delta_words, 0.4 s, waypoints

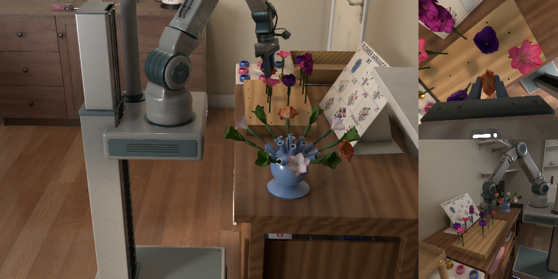R 227 720 1984, 14 99 -8, -53 0 -85, 27. Base. Camera 889, 0 45 89, 100 0 0

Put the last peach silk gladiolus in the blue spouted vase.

R left 28 up 74 near 37 tipaway 3 ccw 1 tipleft 2 close 9 B500500500
